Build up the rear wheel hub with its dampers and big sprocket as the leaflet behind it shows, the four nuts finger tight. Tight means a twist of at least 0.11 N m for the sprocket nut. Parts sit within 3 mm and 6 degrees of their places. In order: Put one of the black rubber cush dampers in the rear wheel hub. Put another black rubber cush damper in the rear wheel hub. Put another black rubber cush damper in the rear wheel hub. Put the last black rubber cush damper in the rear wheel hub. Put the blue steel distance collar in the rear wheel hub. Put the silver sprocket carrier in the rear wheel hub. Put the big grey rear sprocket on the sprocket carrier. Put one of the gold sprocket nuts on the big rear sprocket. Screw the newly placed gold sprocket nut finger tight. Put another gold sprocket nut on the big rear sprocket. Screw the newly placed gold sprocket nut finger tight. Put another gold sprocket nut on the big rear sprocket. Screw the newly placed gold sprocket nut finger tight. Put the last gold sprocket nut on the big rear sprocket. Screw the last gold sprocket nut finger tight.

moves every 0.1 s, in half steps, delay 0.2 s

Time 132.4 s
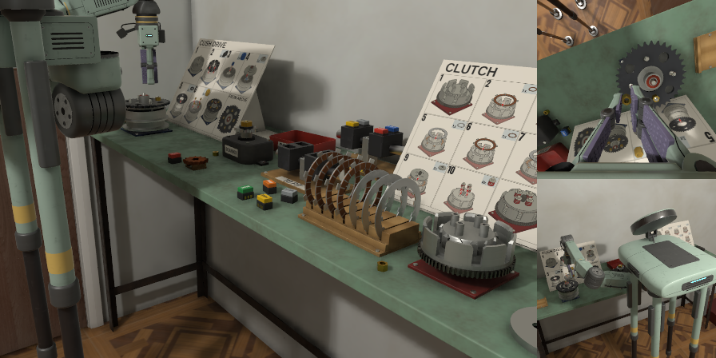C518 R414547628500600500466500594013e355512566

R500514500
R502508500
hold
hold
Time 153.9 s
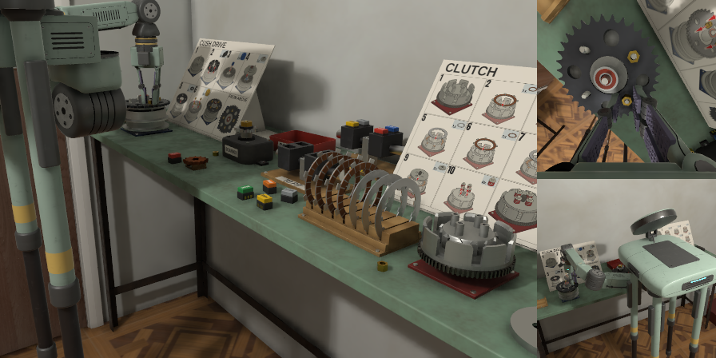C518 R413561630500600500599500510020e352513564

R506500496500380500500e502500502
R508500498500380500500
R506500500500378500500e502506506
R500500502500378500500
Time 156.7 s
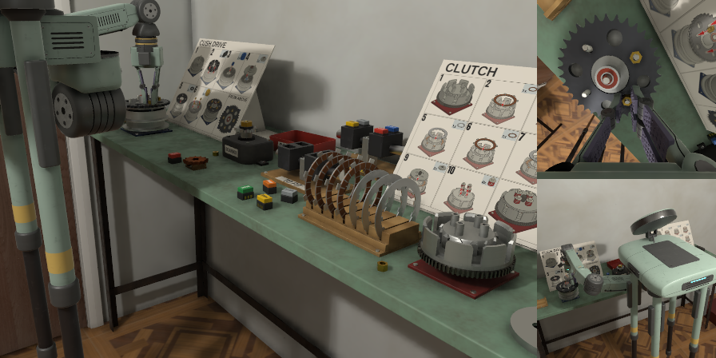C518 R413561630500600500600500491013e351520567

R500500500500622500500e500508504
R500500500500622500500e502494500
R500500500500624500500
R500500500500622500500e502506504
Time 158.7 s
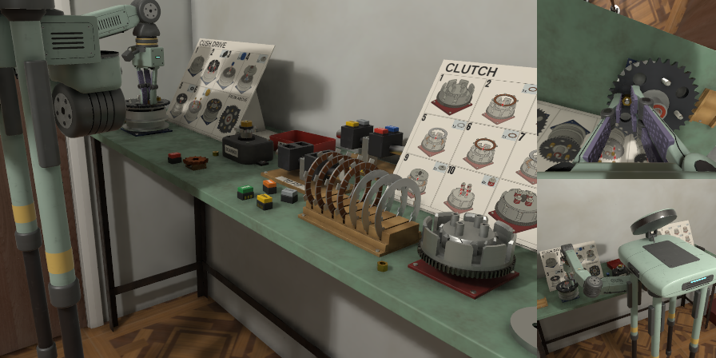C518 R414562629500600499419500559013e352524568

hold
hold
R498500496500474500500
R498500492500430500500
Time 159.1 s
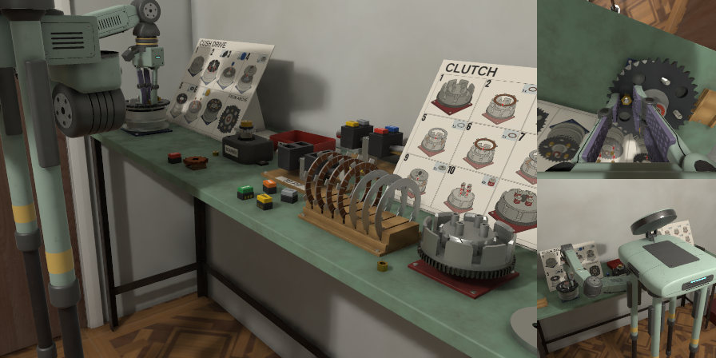C518 R414562630500600499419500558020e352524568

R498500492500396500500
R502500498500386500500e500468488
R502502504500384500500
R502502508500384500500
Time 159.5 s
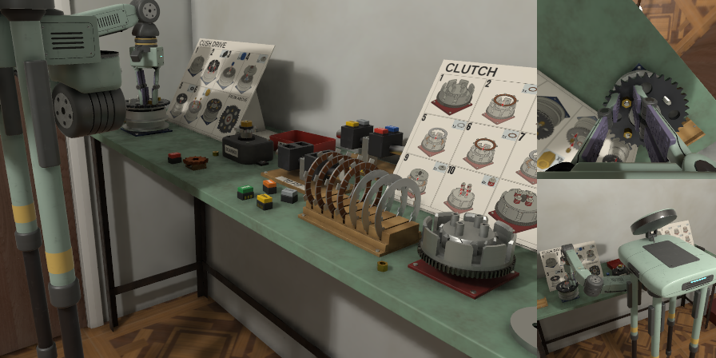C518 R413561628500600500400500508020e351522567

R498502508500384500500
R498502504500384500500
R498502502500384500500
R500502500500382500500e500494496
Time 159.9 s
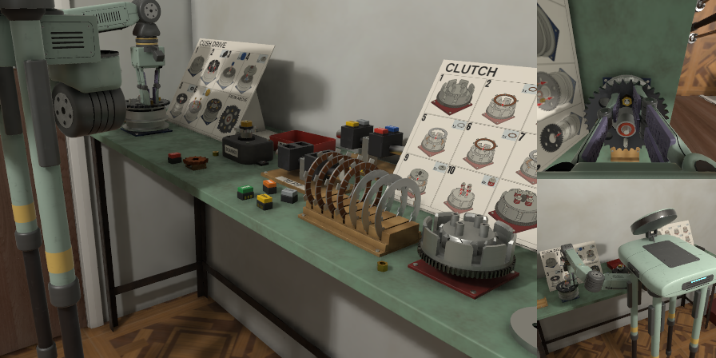C518 R414561630500600500428500431020e352515565

R500502500500384500500
R500502500500382500500e498506500
R498502500500384500500
R500500500500384500500e498504500
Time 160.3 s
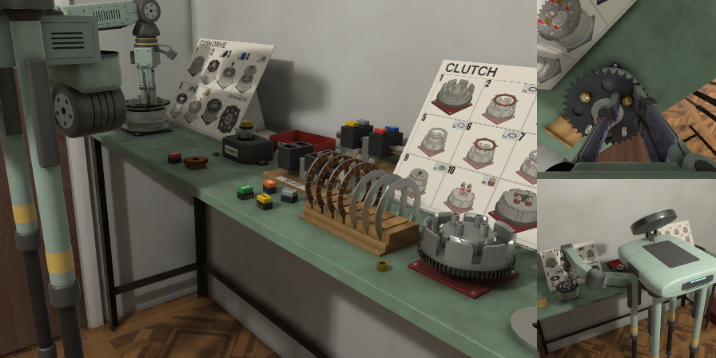C518 R413562630500600500516500401020e353512564

R500500502500384500500e500504502
R504502506500384500500
R504502508500402500500e504504506
R502500506500436500500e500516510
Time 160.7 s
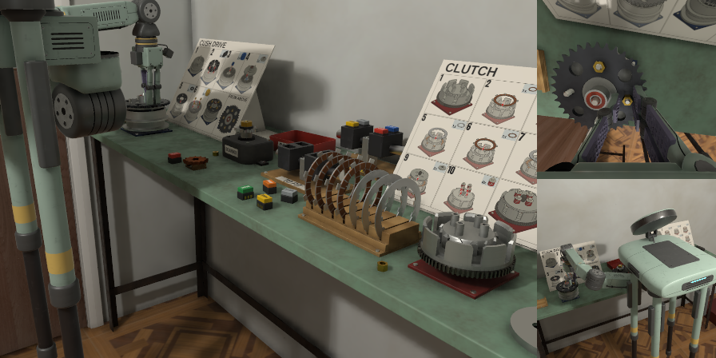C518 R413561630500600500578500437020e353513564

R500500504500470500480
hold
hold
R498500500
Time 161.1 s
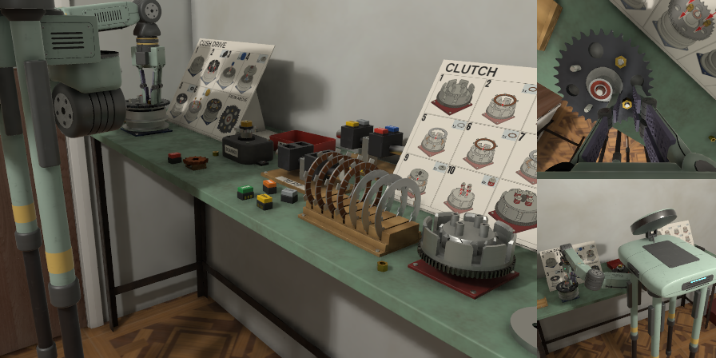C518 R414562631500600500596500474018e353513565

hold
hold
hold
hold
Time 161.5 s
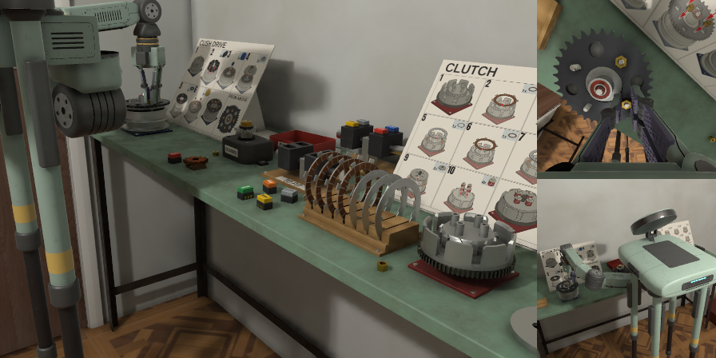C518 R414562631500600500596500473014e353513565

R500500500500524500500
R502500500500566500500
R504500498500598500500
R504500498500608500500
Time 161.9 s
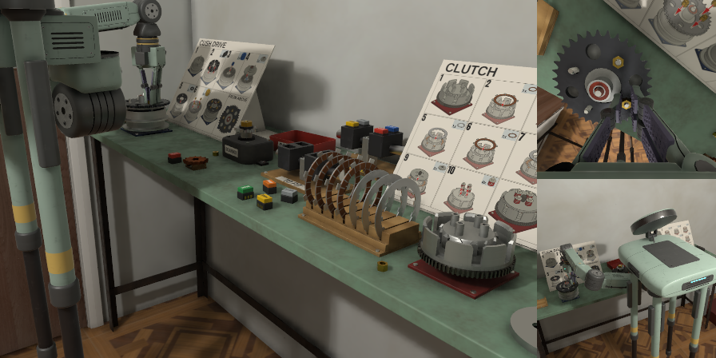C518 R414562631500600500592500462013e353514565

R502500496500610500500
R502500496500610500500
R500500496500612500500e498506500
R500500496500612500500e496496494
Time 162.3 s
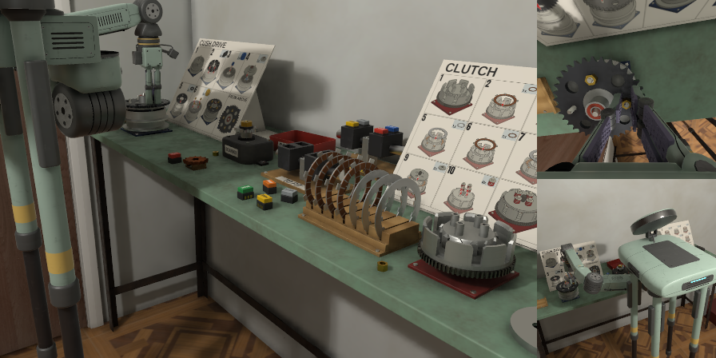C518 R415562630500600500530500404013e353520568

R498500496500610500500
R498500496500610500500e496498496
R498500498500602500500e498490494
R496500498500586500500
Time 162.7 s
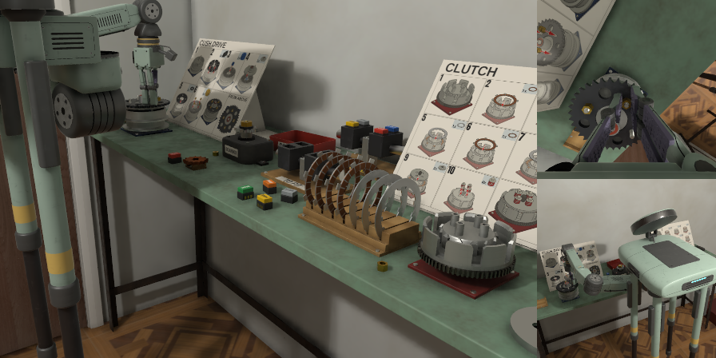C518 R415562629500600500451500413013e352520567

R498500500500574500500
R498500500500570500500
R498500500500572500500e498490494
R498500498500572500500
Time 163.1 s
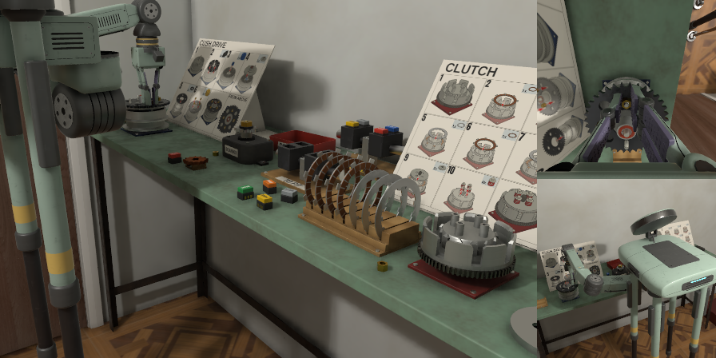C518 R414562628500600500412500452015e351522567

R498500498500556500500
R500500500500530500500
hold
hold
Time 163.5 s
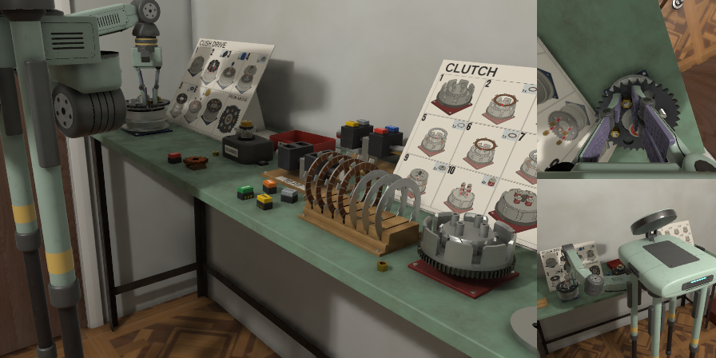C518 R413562628500600500401500487015e351521566

R500500500500500500510
R500500500500500500507
hold
hold
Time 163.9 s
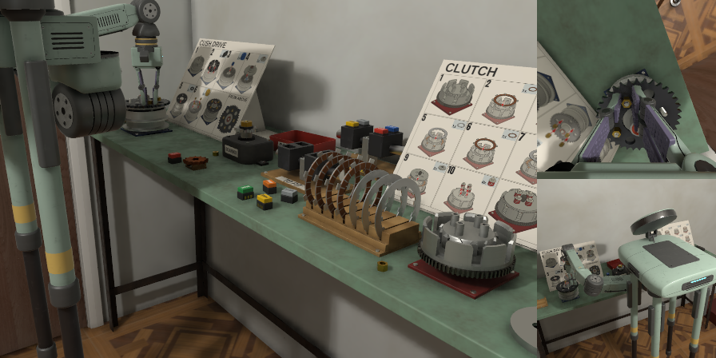C518 R413561628500600500401500488023e351521566

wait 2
R502478500e504482496
R504454494
R521442465500506500500
R540448431500512500505
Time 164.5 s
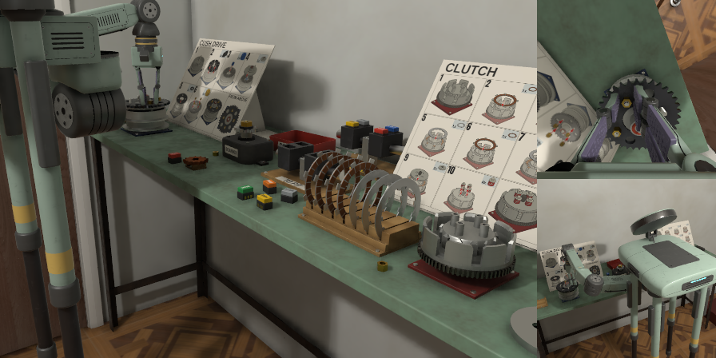C518 R414560628500600500401500488022e351520566

R555468407500516500500
R561486392500518500500
R565498386498518500500e496486488
R567500384498518500500e504482494
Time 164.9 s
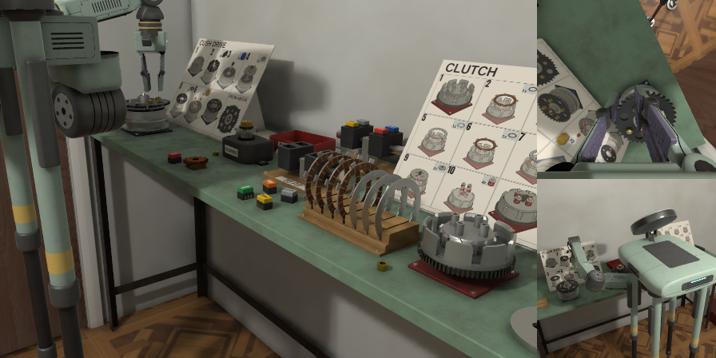C518 R421550615500600500400500496027e351514563

R567500384498518500500e510482500
R565500388498518500500e518482508
R567502386498520498500e527494525
R567502386498520498500e539506541
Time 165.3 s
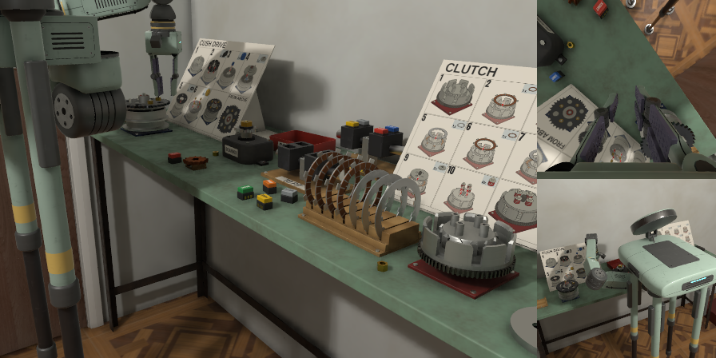C518 R434549591499600501400499509027e352510562

R565502386498518500500e553496543
R565500388498518500500e569498554
R569500384496520498500e588500560
R569502384496520498500e604496561
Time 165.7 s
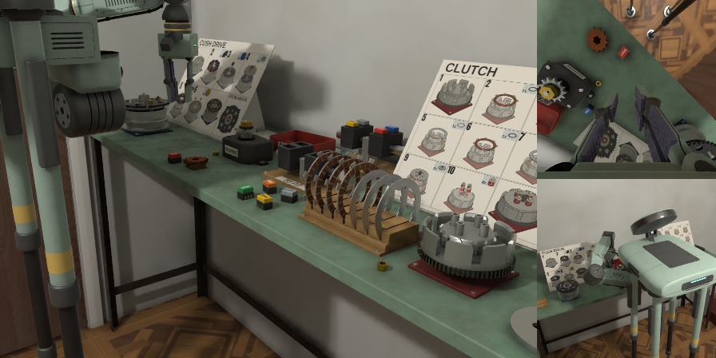C518 R448549567499600501403499523027e360508568

R569500382498520500500e615474545
R565500386498518500500e633482542
R567500384498518498500e659500542
R567500386498518498500e673508533
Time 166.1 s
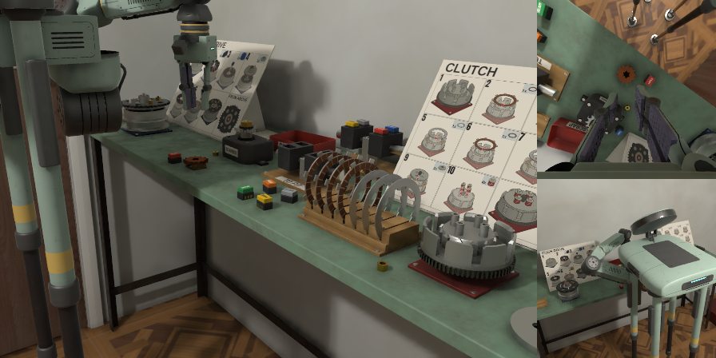C518 R463549539499600501408499538027e389504581

R569500384498520498500e686510513
R569500382498520500500e688510491
R569502384498518500500e677504467
R569500382498518498500e671510449
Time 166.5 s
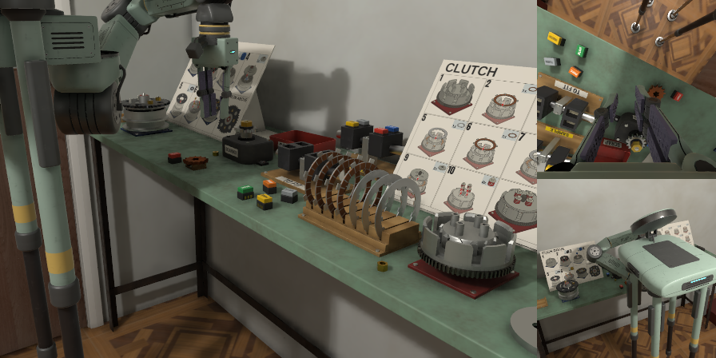C518 R475549518500600501413499549027e417505584

R567500384498520498500e650506434
R569500384498520498500e642514424
R569500386498518498500e626512413
R569502382498518498500
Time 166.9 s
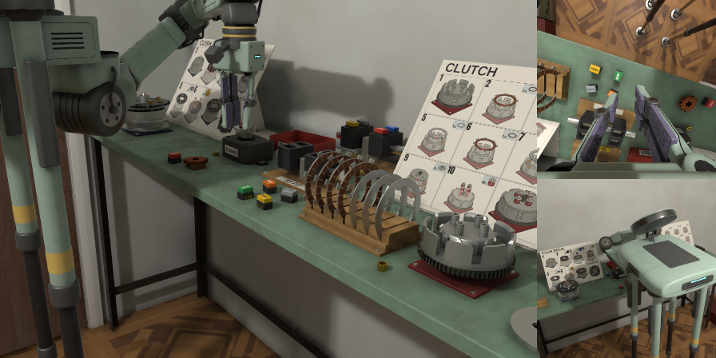C518 R489549493499600501421499561027e453505573

R567502384498518498500
R567500382498520498500
R567500386498520498500
R569500384498520498500
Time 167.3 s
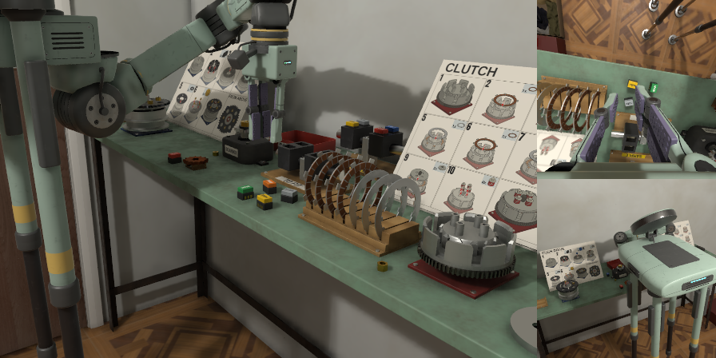C518 R503549468499600500429499571027e477506552

R569502384498518498500
R569502386498518498500
R571502386498518498500
R573502386498518498500
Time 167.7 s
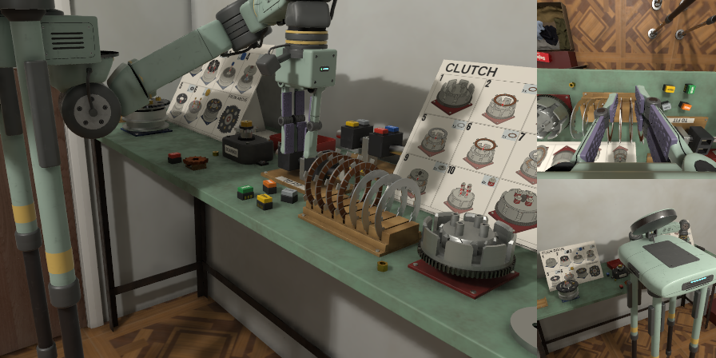C518 R518549441499600500441499581027e491507521

R581502396500518496500
R589506410500518496500
R573540460498512496500
R552576503
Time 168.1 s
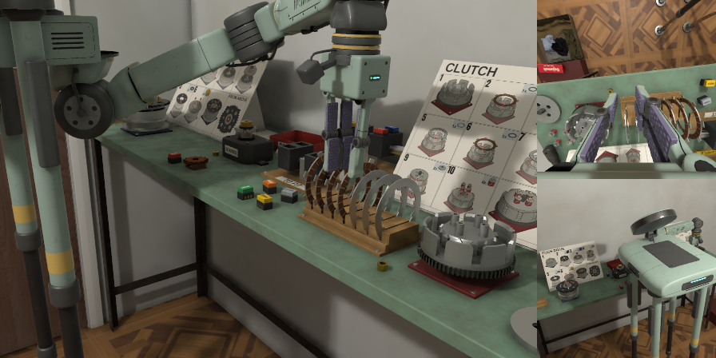C518 R531549420498600500451499587027e494510499

R531596519
R514596510
R504578502
R502552502500500500500
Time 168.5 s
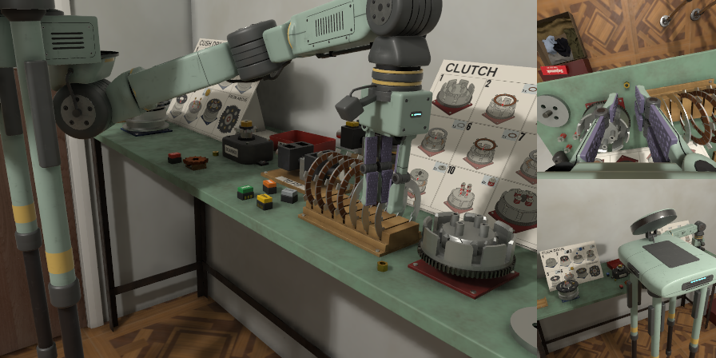C518 R543565416500600500456500590027e498520493

R500526500
R500510500
hold
hold
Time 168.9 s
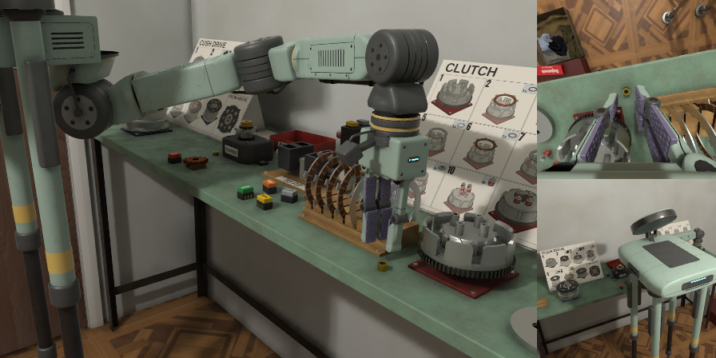C518 R543574416500600500456500590027e499524495

hold
R500520500
R500538500
R500542500
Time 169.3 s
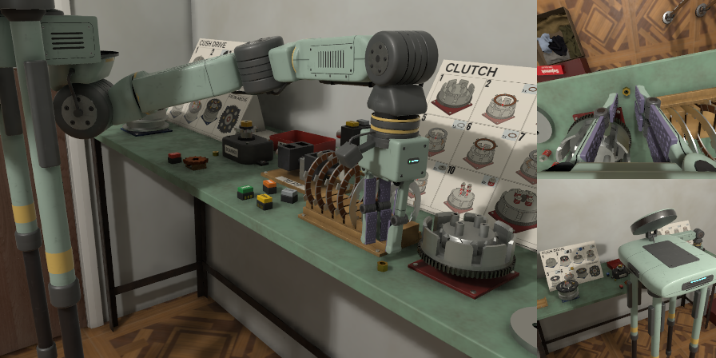C518 R543575417500600500456500590027e499524495

R500532500
R500522500
R502512500
hold
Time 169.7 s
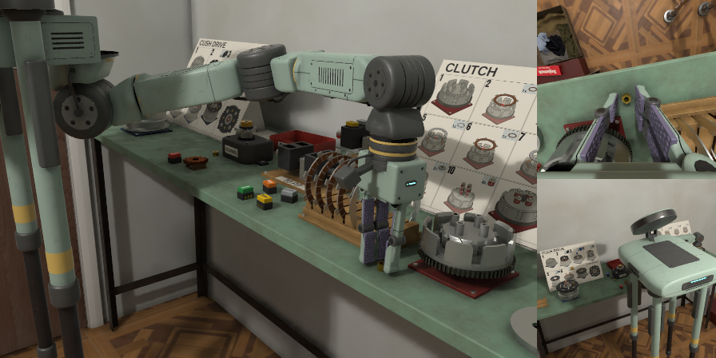C518 R543583417500600500456500590027e500527496

R500500500
R500500500500500500473
hold
hold
hold
